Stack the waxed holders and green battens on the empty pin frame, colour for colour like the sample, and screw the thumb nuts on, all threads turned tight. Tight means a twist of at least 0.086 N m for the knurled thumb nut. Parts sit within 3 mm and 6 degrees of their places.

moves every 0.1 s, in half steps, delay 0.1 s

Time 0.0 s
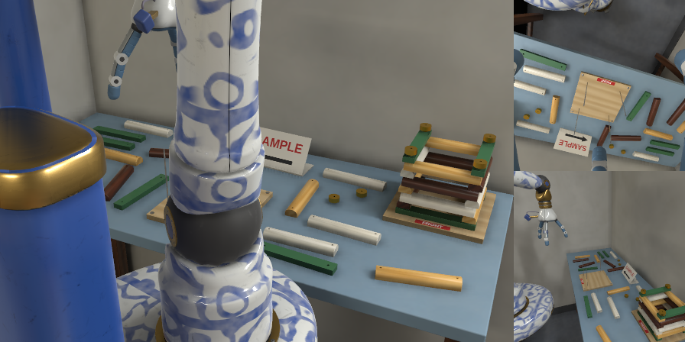C527 R465572468500600500422500562142t500418647i571541647m429541647e490506390

hold
R500494500
R500482500e500482500
R500470500e500468500
R500470500e500466500
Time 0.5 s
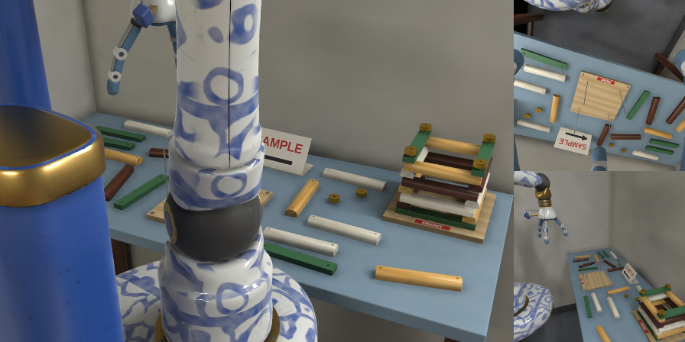C527 R465570468500600500422500562142t500418647i571541647m429541647e490504390

R500484500e500480500
hold
hold
hold
hold
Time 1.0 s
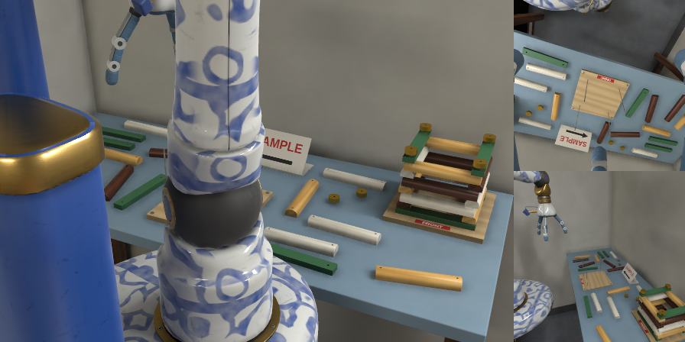C527 R465567468500600500422500562142t500418647i571541647m429541647e490500390

hold
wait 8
R493510515t500504500i497498500m503498500
R485520531500498500500t500509500i492495500m508495500
R477532551t500512500i490494500m510494500
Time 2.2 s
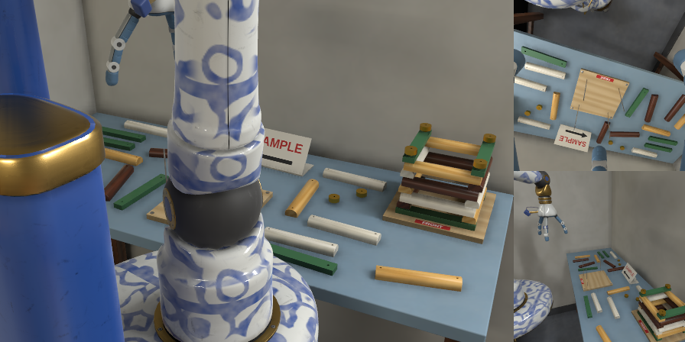C527 R463569471500600500422500562138t500423647i567538647m433538647e488499394

R471540562500498500500t500510500i491495500m509495500
R469544568500496500500t500507500i491495500m509495500
R468544570502496501500t500505500i491495500m509495500
R467544567t500505500i491495500m509495500
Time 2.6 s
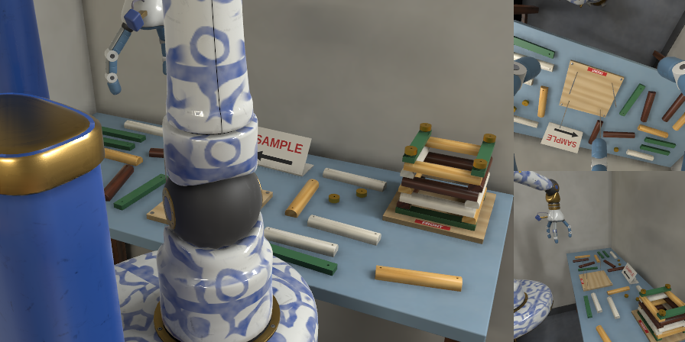C527 R458577483501600499420501560115t500434647i556532647m444532647e483499406

R467546567502498501500t500506500i491495500m509495500
R467546567502496501500t500507500i491495500m509495500
R468544570502496501500t500508500i491495500m509495500
R468544570502496501500t500508499i490494498m510494498
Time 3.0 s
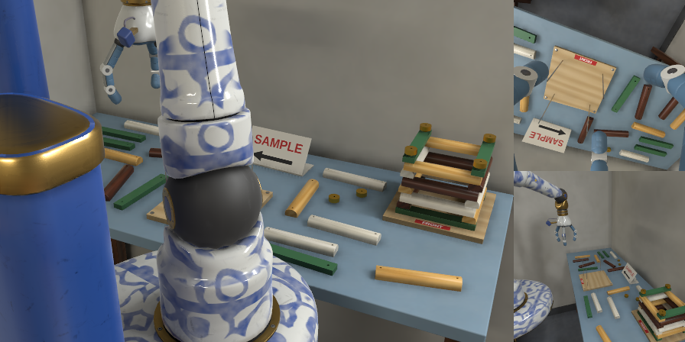C527 R450588500501600499419501558090t500443647i544525647m456525647e475504426

R467544567t500508499i490494494m510494494
R467544567503496503500t500508500i490494490m510494490
R466544569t500509500i492496491m508496491
R468544570502498501500t500511494i496498494m504498494
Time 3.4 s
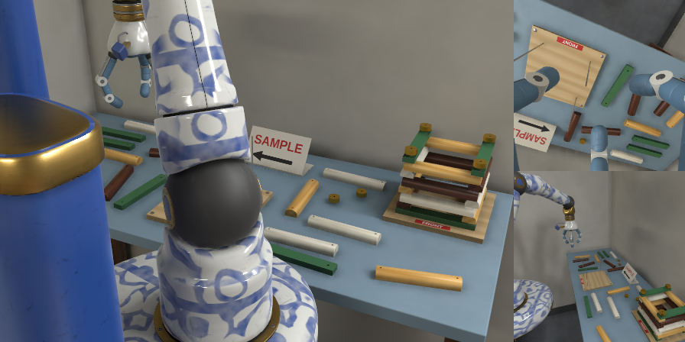C527 R444597515500600499417500556063t500453647i531518638m469518638e469512441

R468546570502498501500t500512490i497498496m503498496
R468546570502496501500t500511489i500500499m500500499
R469544568502496501500t500511497i491495495m509495495e468560559
R466544569t500498502i499500499m501500499
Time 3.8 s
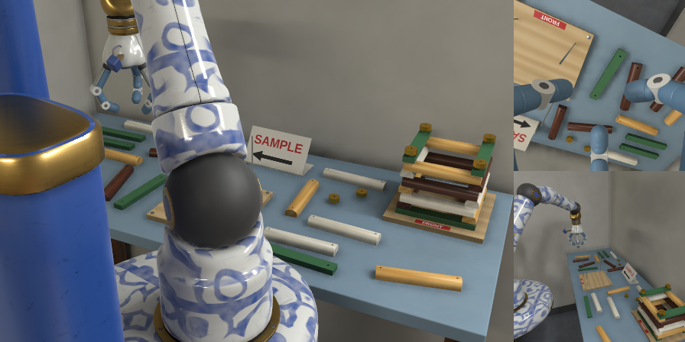C527 R437607529500600499416501554047t500468636i527516634m473516634e462524455

R467546567502498501500t500499499
R475554557502496501500t500499496
R478564546i502501500m498501500
R487574525
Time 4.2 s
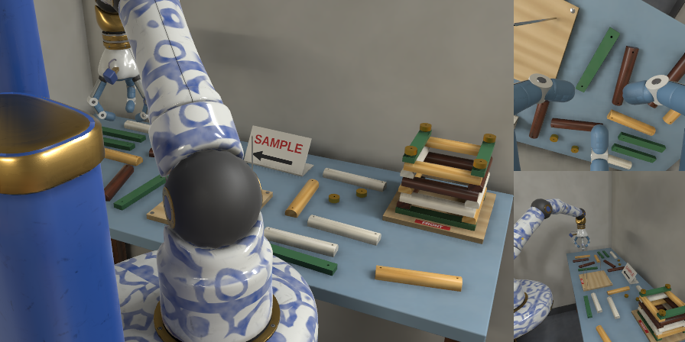C527 R432617541501600499415501553048t500467635i527516633m473516633e458537464

R495582509t500500499
R499586502
R500586500
R500586500
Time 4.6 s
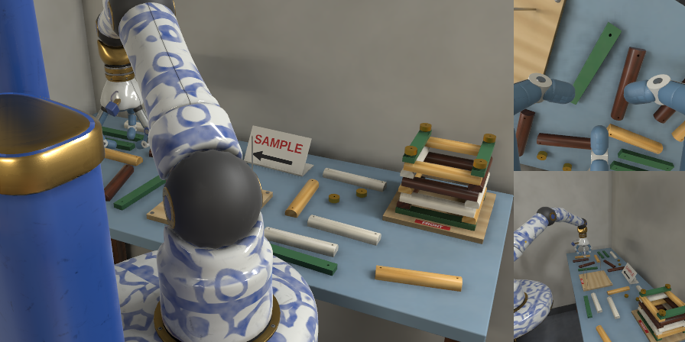C527 R431635543500600499415501553049t500468633i528516633m472516633e457546470

R501582498502500501500
R500568500
R502548501
R502524501
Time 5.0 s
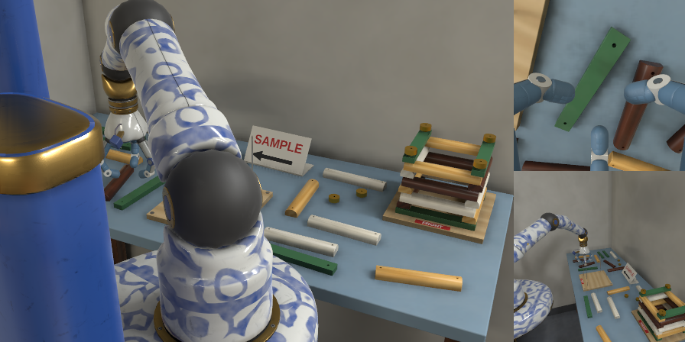C527 R431651543500600500415501552049t500468633i528516633m472516633e455554473

hold
hold
hold
hold
R504516506
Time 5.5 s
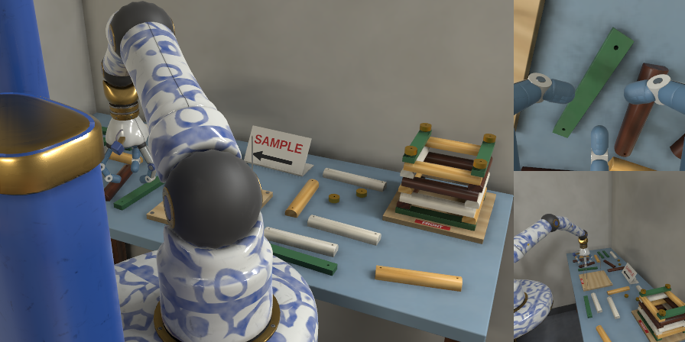C527 R431653543500600500415500553049t500468633i528516633m472516633e455555473

R509532511
R509536516
R510532514
R506520508
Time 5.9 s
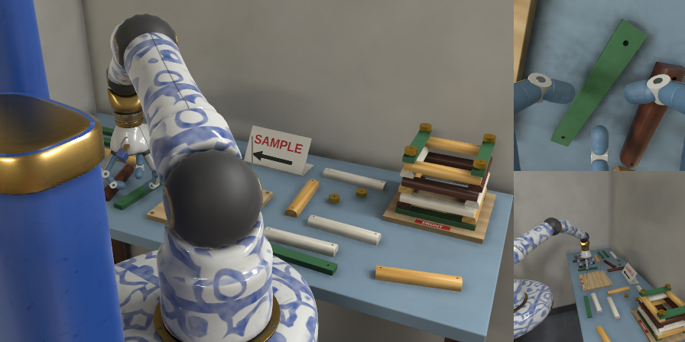C527 R433660546500600500415500553049t500468633i528516633m472516633e456562476

hold
hold
hold
hold
hold
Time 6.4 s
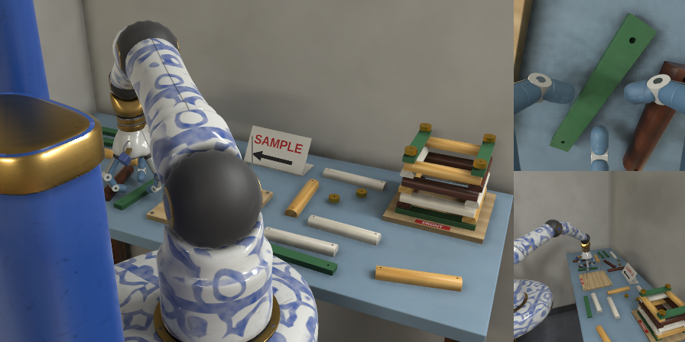C527 R433661546500600500415500553049t500468633i528516633m472516633e456563476

R500504500
R502508501
R502510501
R500510500
R500512500
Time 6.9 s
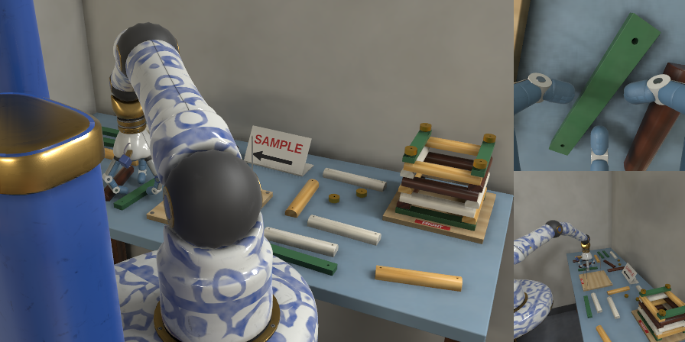C527 R433662546500600500415500553049t500468633i528516633m472516633e456564476

R500512500
R500512500
R501512498
R501498498
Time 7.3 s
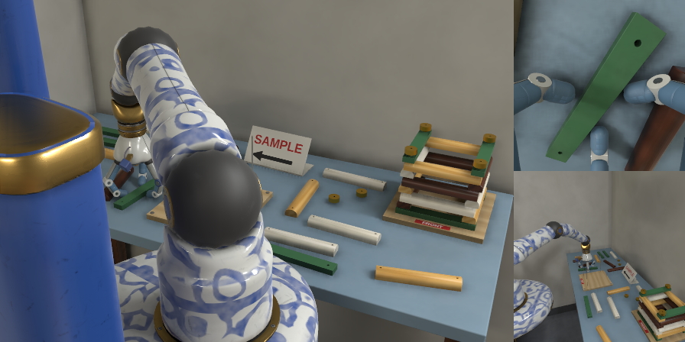C527 R433664546500600500415500553048t500468633i528516633m472516633e456566477

hold
hold
hold
hold
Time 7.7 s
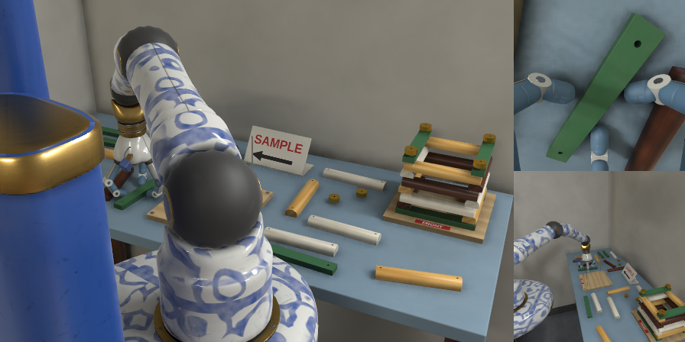C527 R433664546500600500415500553049t500467633i528517633m472516633e456565477

hold
Rt500505500i496497500m505497500
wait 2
Ri495497500m505497500
Rt500506500i495497500m505497500
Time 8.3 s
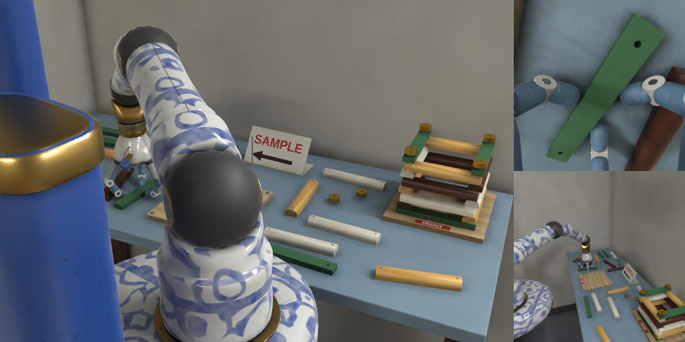C527 R433664546500600500415500553039t500472633i524514633m477514633e456565477

Rt500507500i495497500m505497500
Rt500500499i495497500m505497500
Rt500498499i495497499m500499499
Ri495496499
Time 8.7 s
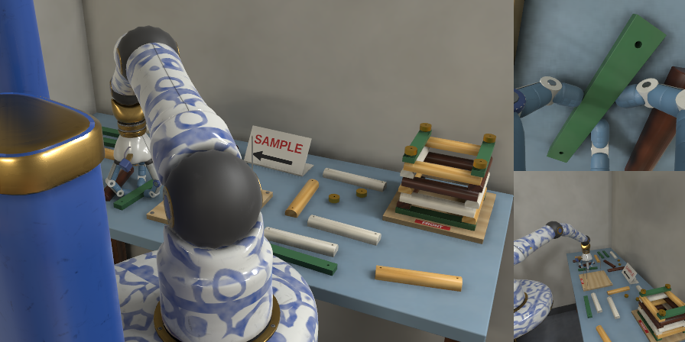C527 R433664546500600500415500553030t500474633i519512634m482512634e456565477

Rt500502499i499499499m502498499
Rt500505498i498498498m505497498
Rt500506497i497497497m507496497
R500490500m505496497
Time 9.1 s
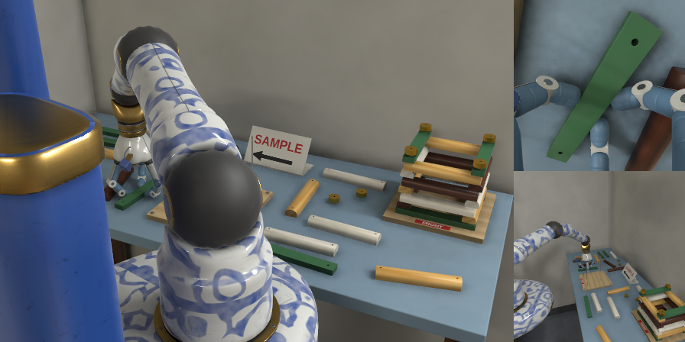C527 R433664546500600500415500553027t500474633i516510632m483511632e456565477

R500476500t500506498i496496498
R501450498500502500500m502495498
R504420501500504500500t500505498i498496498
R512398502500510500500
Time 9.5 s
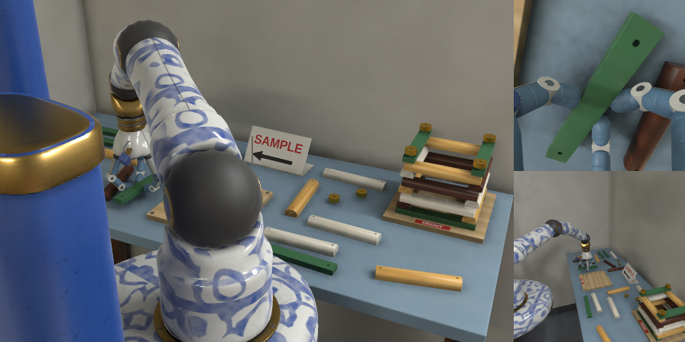C527 R433659546500600500415500553025t500474633i515510632m485510631e457561476

R522384503500520500500
R534378507498530499500
R543378510498540499500
R559400513498554499500i499495499
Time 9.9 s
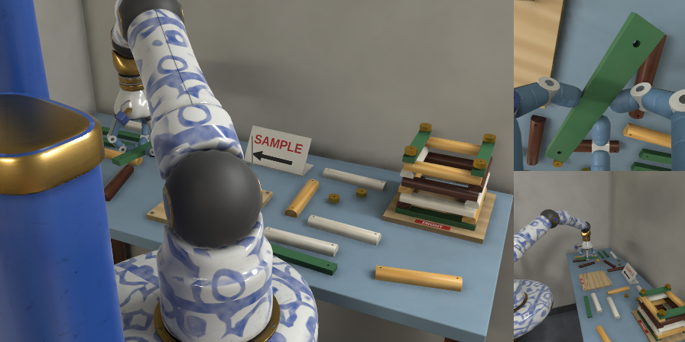C527 R439632547500600500426500567025t500474633i515510632m485510632e461546471

R581432516500572500500
R599464520500588500500m501494499
R606486523498596499500
R604498524498596499500
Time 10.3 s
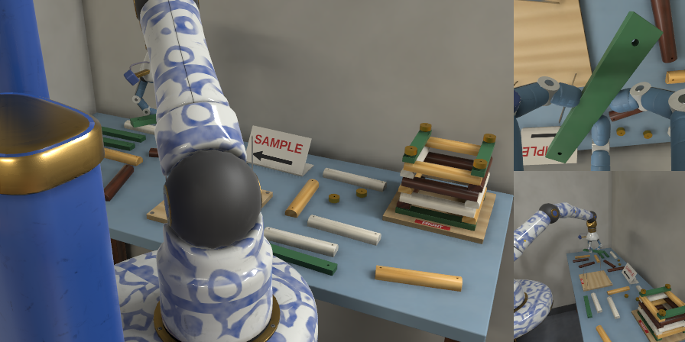C527 R457619551500600501473499596025t500474633i515510632m485510632e468542471

R600502523500592500500
R585500518501576498500
R558498511501552498500
R532500506500530500500
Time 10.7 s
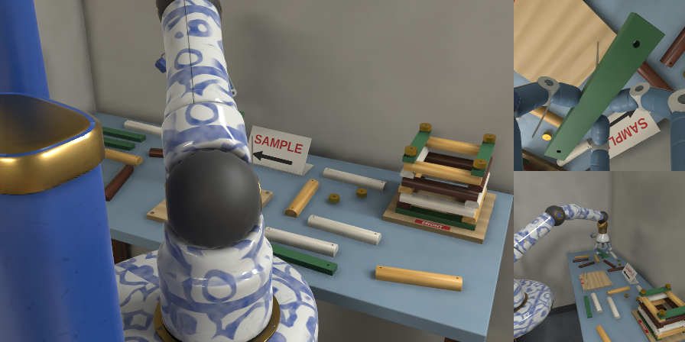C527 R475619555500600500529500596025t500474633i515510632m485509632e474545474

R516500503500516500500
R508500501
R502500501501502498500
hold
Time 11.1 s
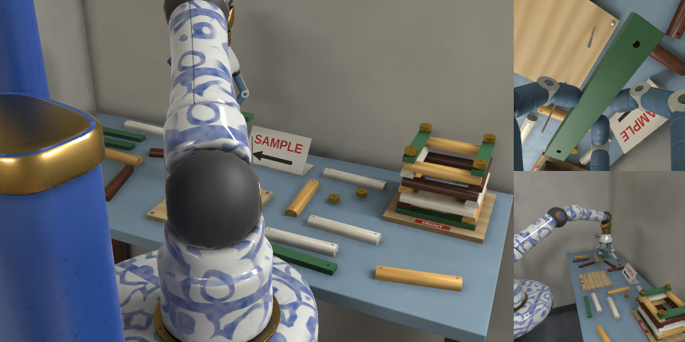C527 R479619555500600500544500590025t500474633i515510632m485509632e476546475

hold
hold
R505502485
R512508470501500498500
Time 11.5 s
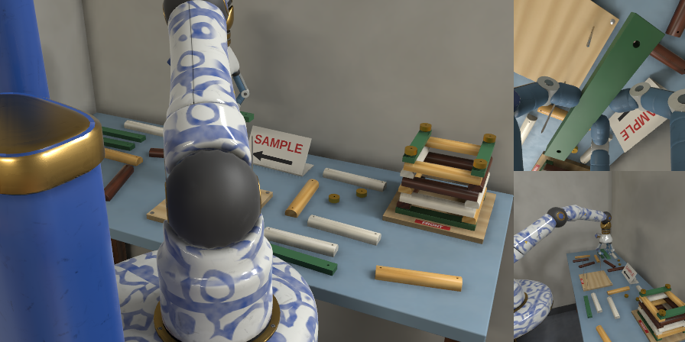C527 R479619555501600500544500590025t500474633i515510632m485509632e476545474

R515512461e486456472
R515514461501498498500
R508516475
R505516491
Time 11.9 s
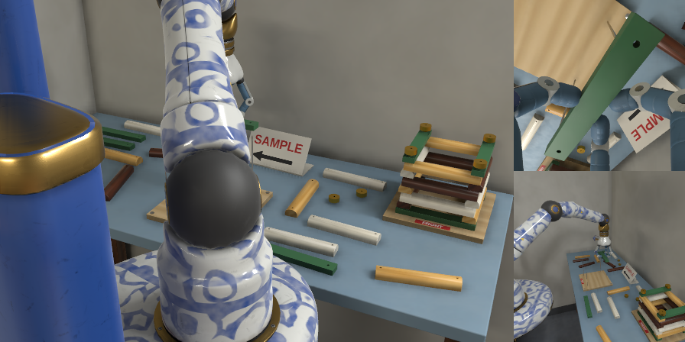C527 R482622548502600501543498590025t500474633i515510632m485509632e474537469

R500516500
R500514500
R500508500
hold
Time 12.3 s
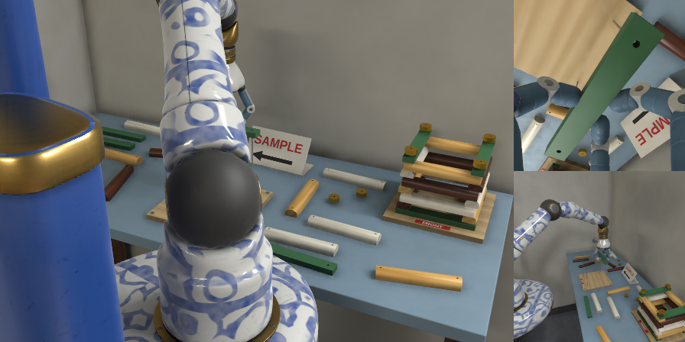C527 R482625547502600501543499590025t500474633i515510632m485509632e474538470

R500500500
hold
R501502498
R500522500
R500544500
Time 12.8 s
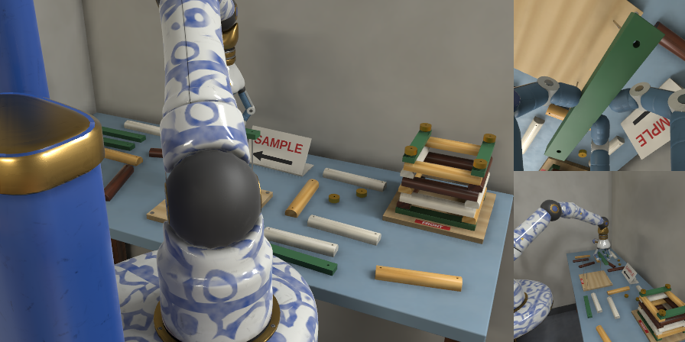C527 R482626547502600501543499590025t500474633i515510632m485509632e473539470

R500566500
R500578500
R500584500
R500586500
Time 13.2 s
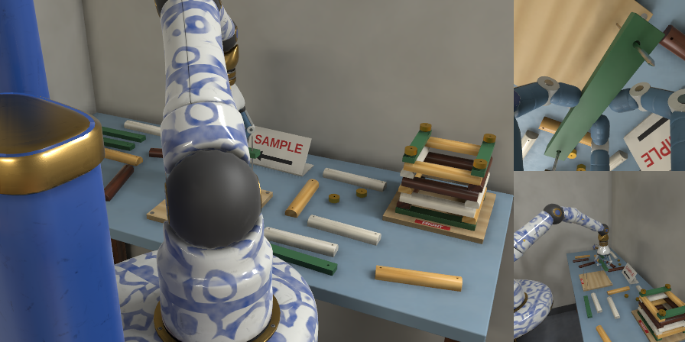C527 R482641547502600500543499590025t500474633i515510632m485509632e473546474

R501582498
R501574498
R500554500
R500534500t500505498i500497499m501496498
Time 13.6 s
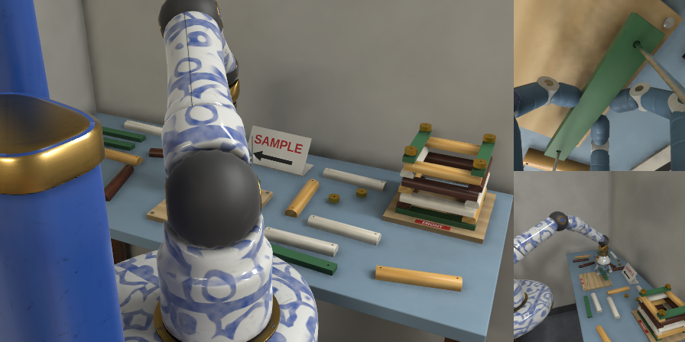C527 R483658547502600500543499590025t500474633i515510632m485509632e474554478

R500514500t500502499i500499499m500499499
Rt500499500i501500500m499500500
Rt500499500i501501500m499501500
Rt500498500i502501500m498501500
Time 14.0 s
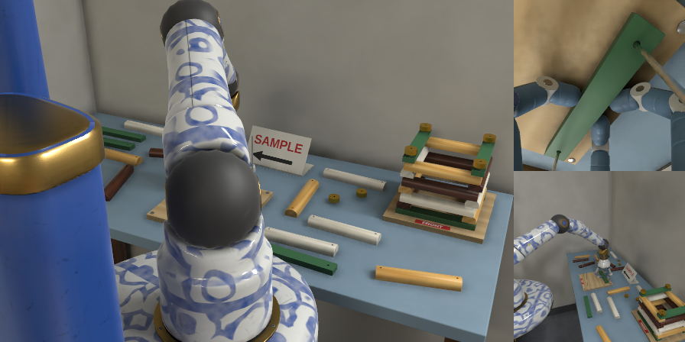C527 R482661547502600501543499590028t500472633i515511632m484511632e474555478

Rt500497500i503501500m497501500
Rt500494500i508503500m493503500
Rt500492502i511505500m489505500
Rt500493503
Rt500495503
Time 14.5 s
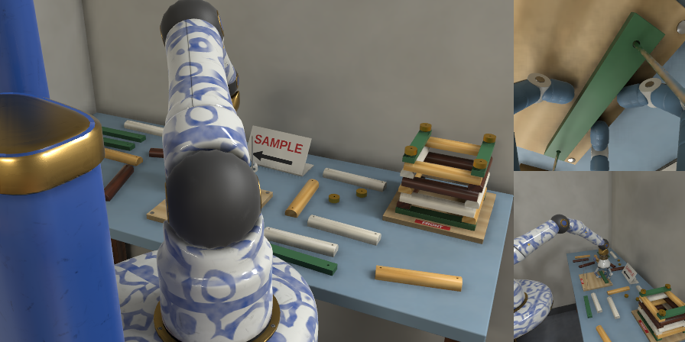C527 R483661547502600501543499590046t500466634i525515632m475515632e474555478

hold
hold
R498482499t500502500i499499500m502499500
R499458497t500504499
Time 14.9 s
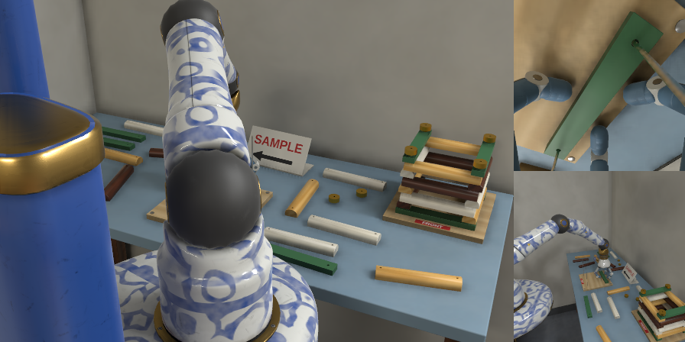C527 R482659547502600500543499590050t500464635i527516632m473516632e474554478

R501424498t500507497i496497498m504497498
R500398500t500506497i495497498m505497498
R500384500t500499500i500500501m500500501
R503382497t500499500i499499500m501499500
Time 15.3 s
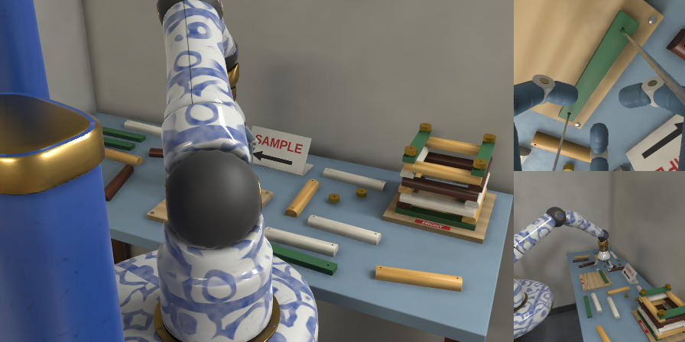C527 R482643547502600501543498590039t500471632i523513631m477513631e474546474

R512386477i502501502m497502502
R524402453498502499500i499500500m500501500
R540438423t500501500i502501501m498501501e506422439
R554474402497504501500e510424432
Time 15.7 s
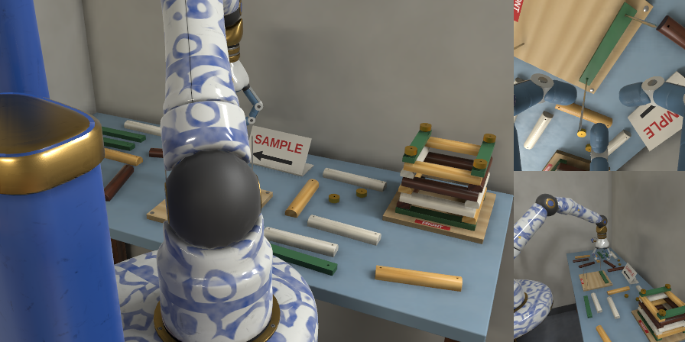C527 R487620538502600501544498590042t500470632i524514632m476514632e475527462

R558494391
R558502389497504501500
R558510389
R557520392497504501500
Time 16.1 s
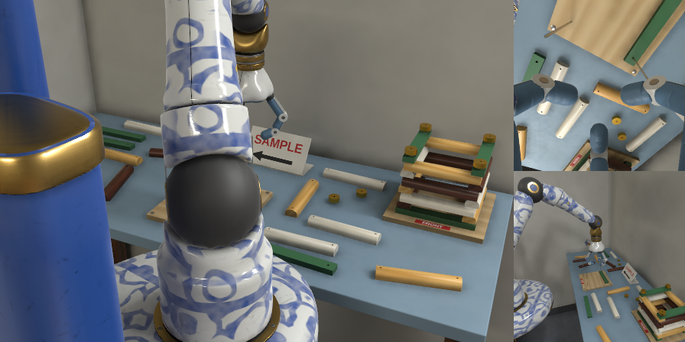C527 R498620517501600502546498589043t500470632i526515633m475514633e479516450

R550550407
R542578419
R539592427498502499500
R539592429498504499500
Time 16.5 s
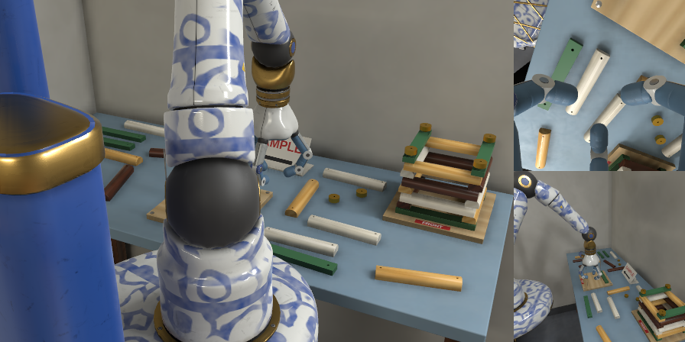C527 R508635496500600501548499588043t500470632i526515633m475514633e485512445

R534590435
R527586446
R516570465
R508550484
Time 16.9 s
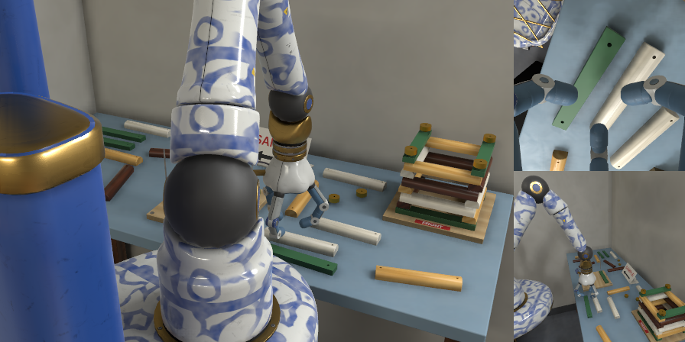C527 R514653485500600500549500587043t500470632i526515633m475514633e493518452

R501526496
hold
hold
hold
R508510496
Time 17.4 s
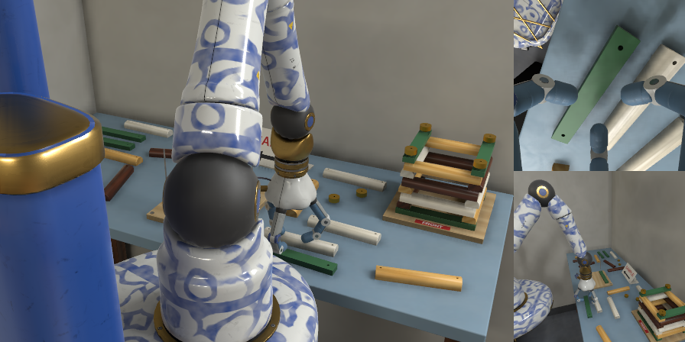C527 R514656484500600500549500587043t500470632i526515633m475514633e494520454

R513522494
R513526494
R511522493
R506514494
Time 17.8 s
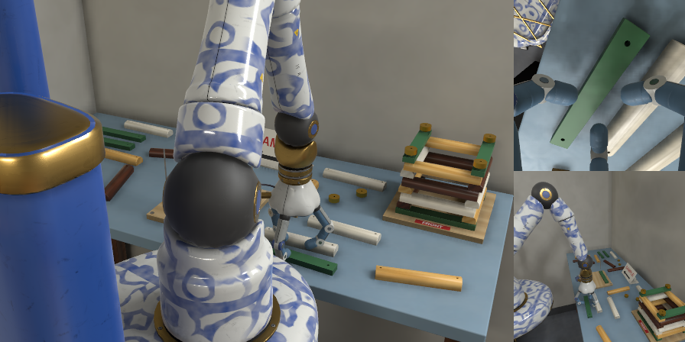C527 R516660483500600500549500587043t500470632i526515633m475514633e498523457

R502506494
R496502494
R496500494
R497502495
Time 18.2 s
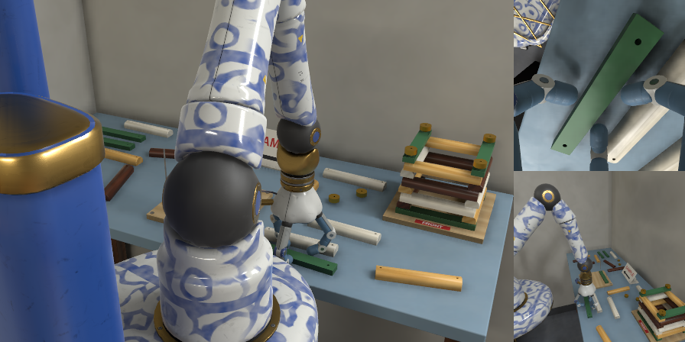C527 R516662482500600500549500587043t500470632i526515633m475514633e499523457

R497506495
R499510496
R501512498
R500508500
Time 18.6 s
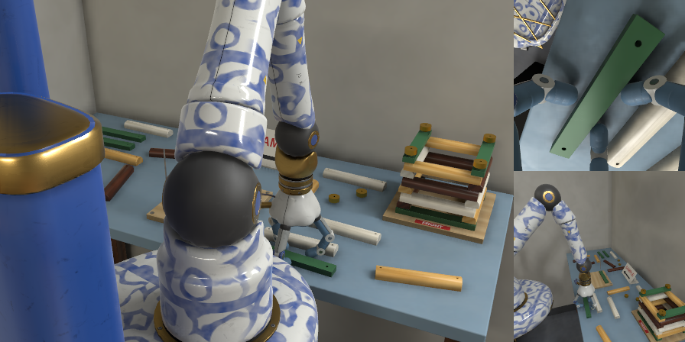C527 R516663481501600500549500587043t500470632i526515633m475514633e500524458

hold
hold
Rt500504500i498499500m503499500
Rt500506500i496498500m505498500
